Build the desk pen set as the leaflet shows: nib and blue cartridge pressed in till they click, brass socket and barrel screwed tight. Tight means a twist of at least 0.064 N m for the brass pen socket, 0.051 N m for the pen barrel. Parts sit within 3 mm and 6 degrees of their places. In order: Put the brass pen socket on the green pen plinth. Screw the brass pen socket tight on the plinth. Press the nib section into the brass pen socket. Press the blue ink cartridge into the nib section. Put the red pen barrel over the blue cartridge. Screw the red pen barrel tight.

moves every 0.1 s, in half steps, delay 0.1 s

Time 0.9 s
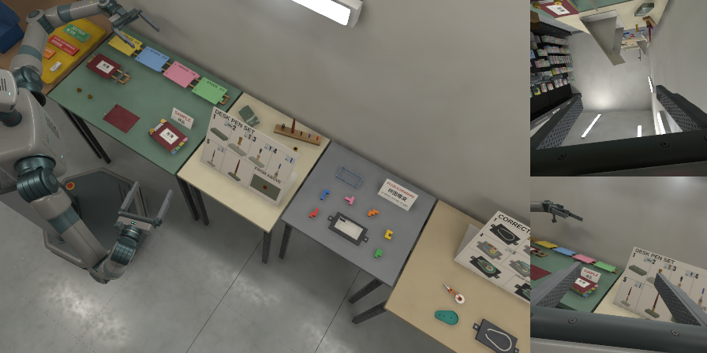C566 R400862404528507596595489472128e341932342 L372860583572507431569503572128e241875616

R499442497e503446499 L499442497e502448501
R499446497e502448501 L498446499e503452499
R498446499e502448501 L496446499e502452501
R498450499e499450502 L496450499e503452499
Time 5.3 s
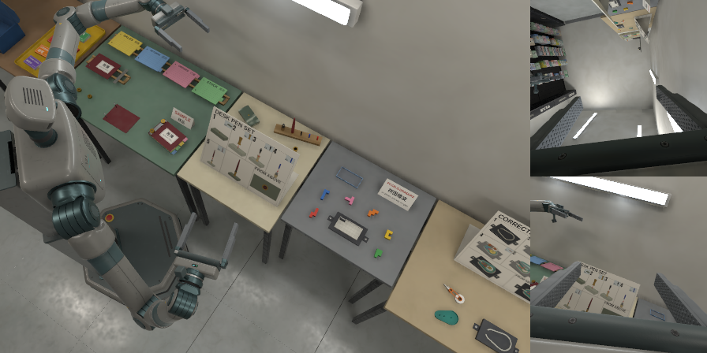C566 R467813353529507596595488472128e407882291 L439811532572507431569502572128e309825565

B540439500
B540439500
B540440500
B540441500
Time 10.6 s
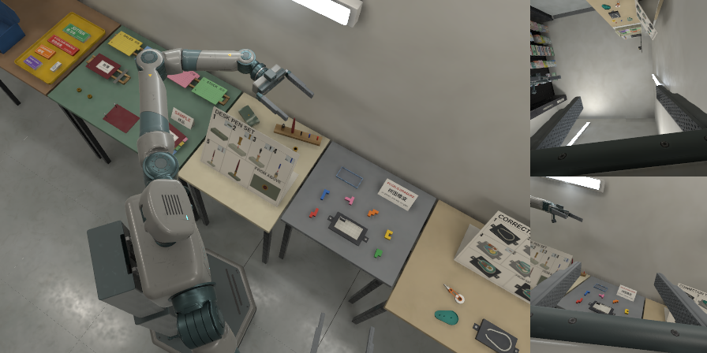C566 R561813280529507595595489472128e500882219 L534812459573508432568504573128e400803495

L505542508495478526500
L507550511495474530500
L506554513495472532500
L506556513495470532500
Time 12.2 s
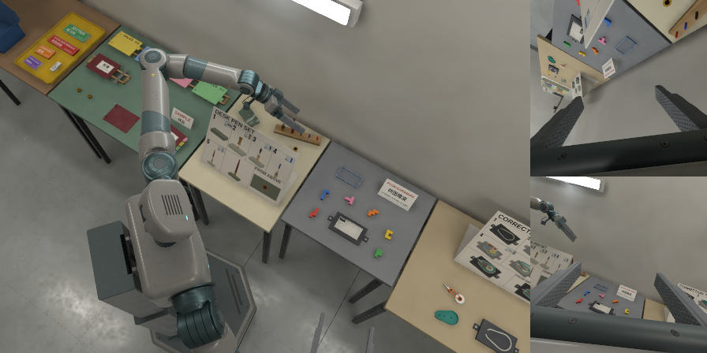C566 R561813280529507595595489472128e500882219 L538850468574564481488540591125e403803496

L497554514494470534500e557498506
L498554512495470532497e560498505
L497554509495470532500
L497554509496470535500
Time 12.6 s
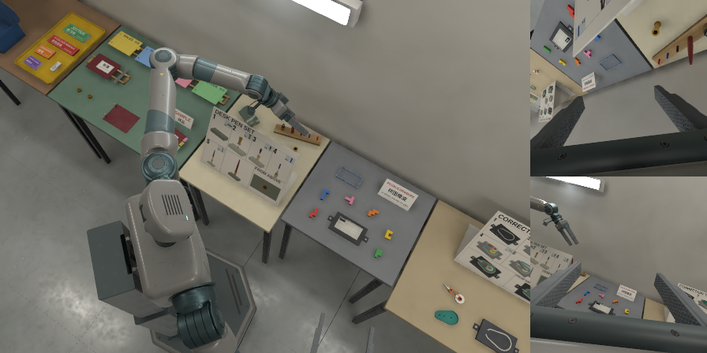C566 R561813280529507595595489472128e500882219 L538860471563577491464539585122e412803497

L496552511496470535500
L495554509494470534500
L495554509494470534500
L495554507494470534500
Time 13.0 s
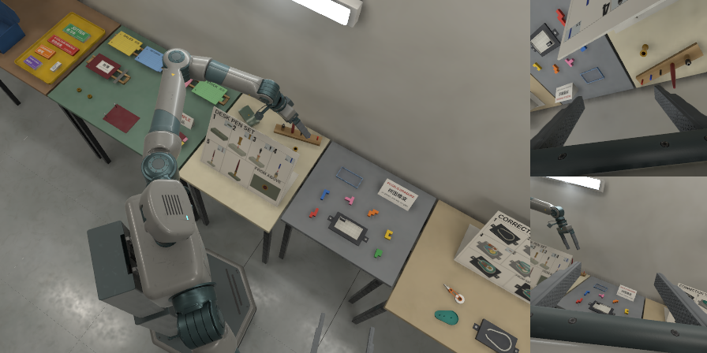C566 R561813280529507595595489472128e500882219 L538870473546589498442532575122e423804497

L495552509494470534500
L495550509494470534497
L493550508496472535497
L494550506497472533500
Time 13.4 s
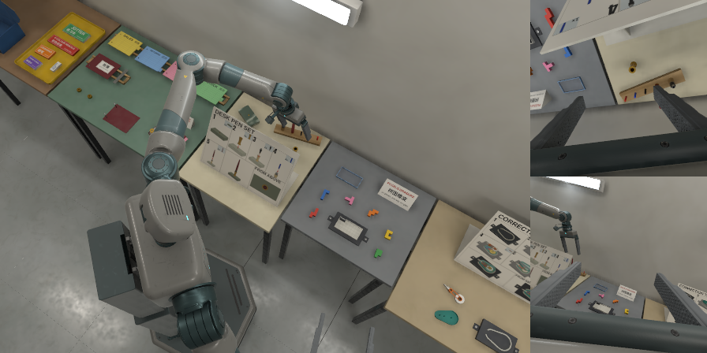C566 R561813280529507595595489472128e500882219 L537879475527596501424521562119e435806496

L494554506495472532500e572508483
L495560507495472530500
L498572510495478526500
L502586511497482520500
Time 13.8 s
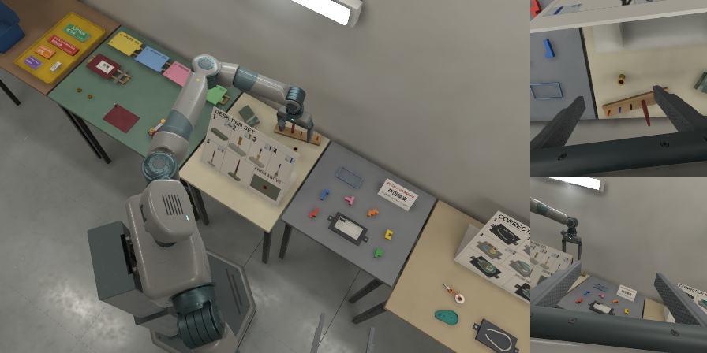C566 R561813280529507595595489472128e500882219 L536889476508600501412507547119e447807493

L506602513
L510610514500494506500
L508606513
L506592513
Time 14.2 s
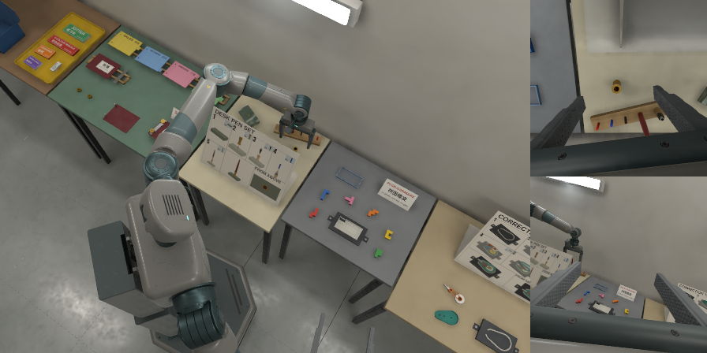C566 R561813280529507595595489472128e500882219 L538907478500600499409500542119e456814490

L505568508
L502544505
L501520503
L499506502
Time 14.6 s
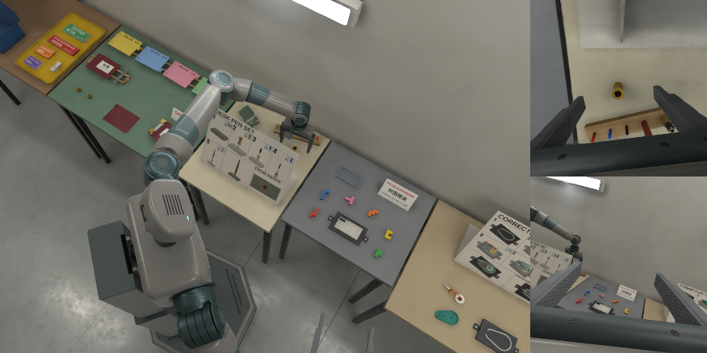C566 R561813280529507595595489472128e500882219 L539919480500600499409500541119e459821487

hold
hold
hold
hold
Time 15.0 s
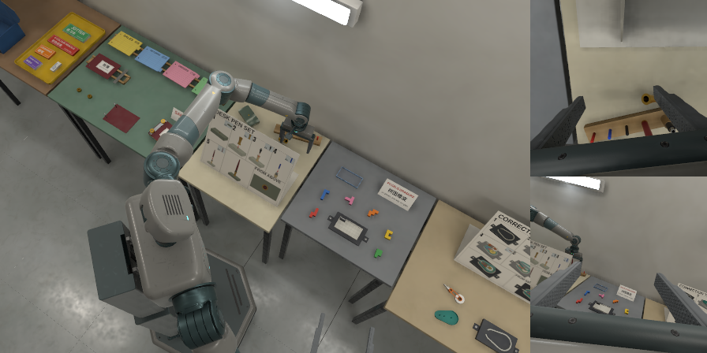C566 R561813280529507595595489472128e500882219 L539920480500600500409500541119e459822487

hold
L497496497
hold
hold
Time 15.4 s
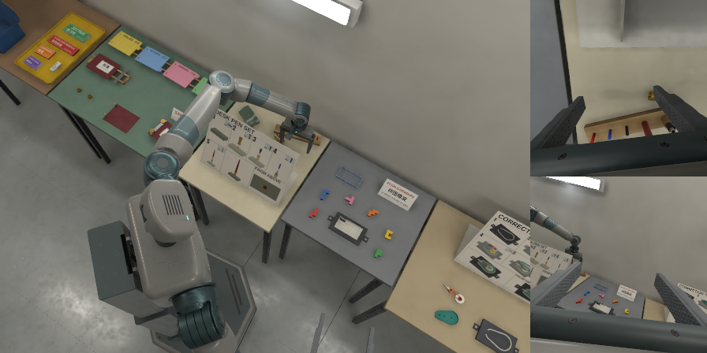C566 R561813280529507595595489472128e500882219 L539920480500600500409500541119e459822487

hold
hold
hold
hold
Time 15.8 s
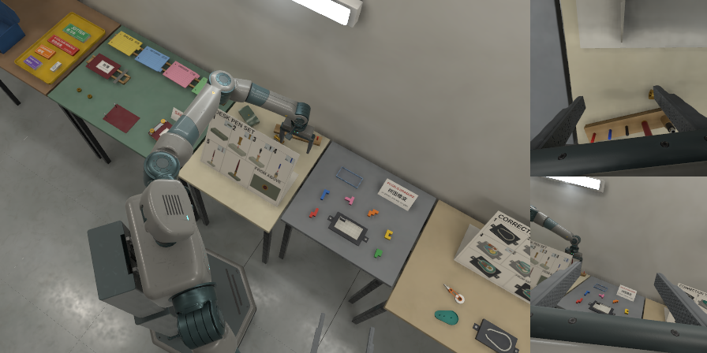C566 R561813280529507595595489472128e500882219 L539919480500600500409500541119e459822487

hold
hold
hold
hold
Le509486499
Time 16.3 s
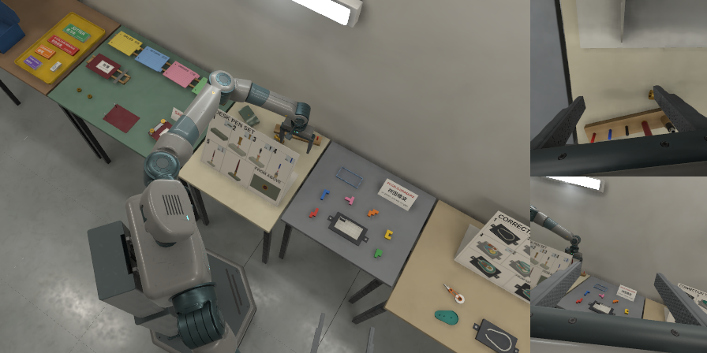C566 R561813280529507595595489472128e500882219 L539919480500600500409500541119e459822487

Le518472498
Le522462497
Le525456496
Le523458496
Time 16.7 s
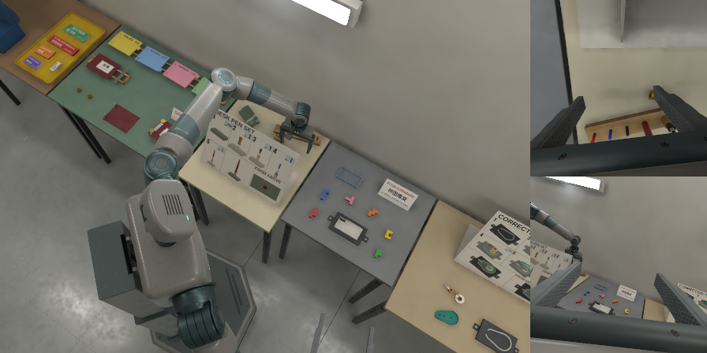C566 R561813280529507595595489472128e500882219 L539920480500600500409500542119e461818487

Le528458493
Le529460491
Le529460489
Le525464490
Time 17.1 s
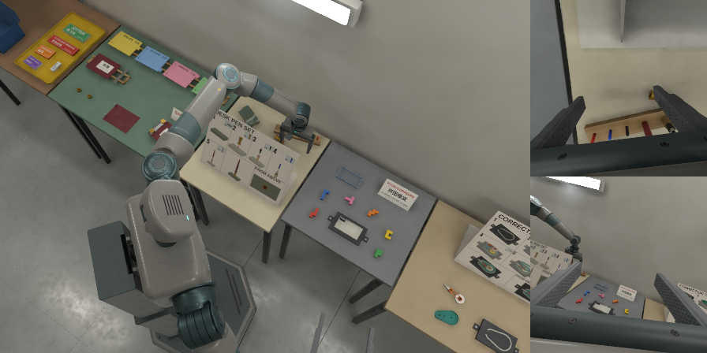C566 R561813280529507595595489472128e500882219 L539920480500600500409500541119e465810486

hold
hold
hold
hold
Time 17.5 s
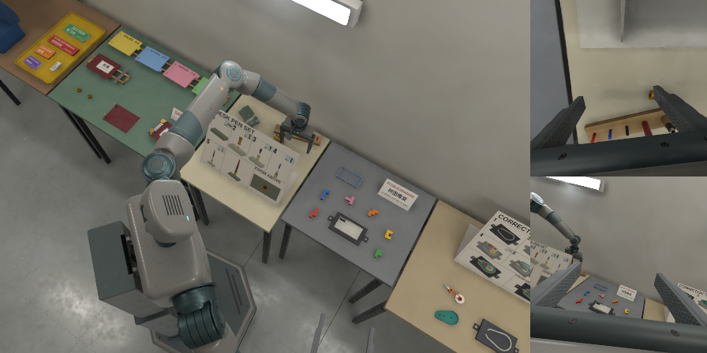C566 R561813280529507595595489472128e500882219 L539919480500600500409500541119e467805485

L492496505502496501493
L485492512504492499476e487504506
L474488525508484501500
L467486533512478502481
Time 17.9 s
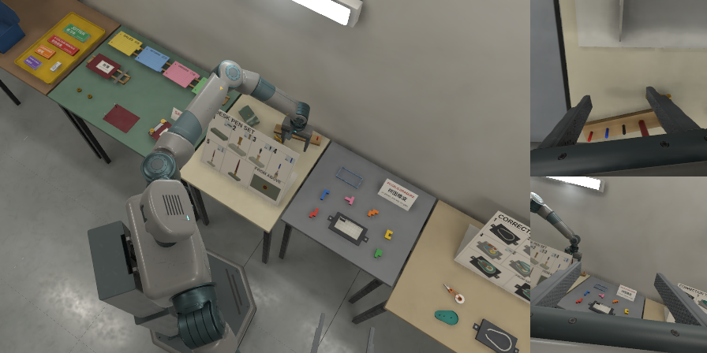C566 R561813280529507595595489472128e500882219 L538919481500600501408499539095e466805486

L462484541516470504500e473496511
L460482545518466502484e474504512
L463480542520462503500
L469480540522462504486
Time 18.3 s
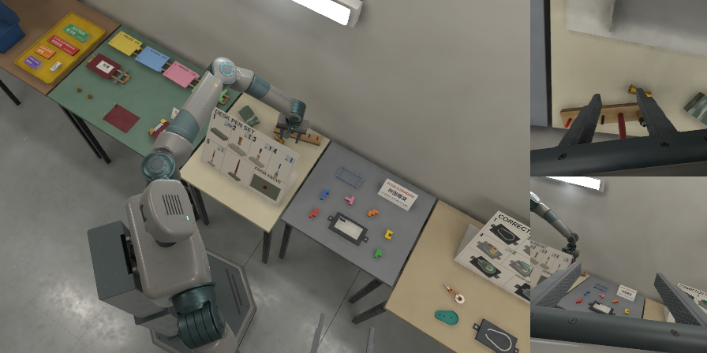C566 R561813280529507595595489472128e500882219 L532917487498600509403496524060e461804488

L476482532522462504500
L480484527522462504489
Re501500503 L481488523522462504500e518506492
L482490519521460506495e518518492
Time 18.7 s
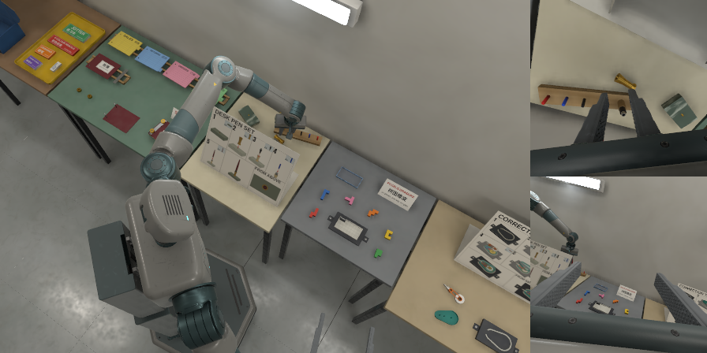C566 R561813280529507595595489472128e500882219 L527914494492597522400492497035e461803489

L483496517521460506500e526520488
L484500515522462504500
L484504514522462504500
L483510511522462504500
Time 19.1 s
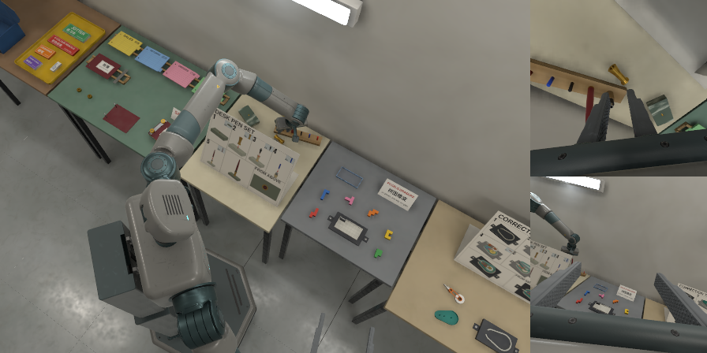C566 R561813280529507595595489472128e500882219 L525913497483594531404491473030e464805487

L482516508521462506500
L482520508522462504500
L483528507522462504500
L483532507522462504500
